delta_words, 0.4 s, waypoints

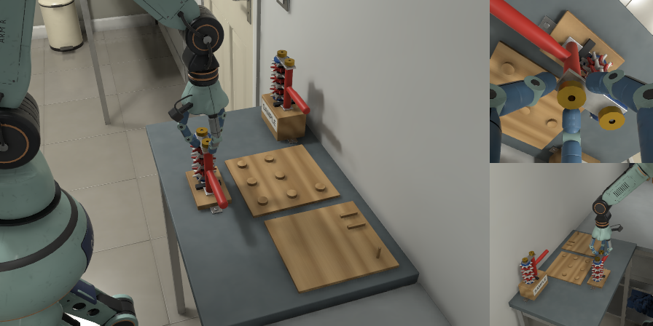R -82 615 877, 0 100 1, -44 0 90, 31, tips 0 -24 147, 20 11 146, -20 12 147. Base. Camera 771, 0 61 79, 100 0 0

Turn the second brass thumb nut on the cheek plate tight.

R right 0 ccw 49 tipright 1 close 10t500506500i496498500m505497500 B500500500
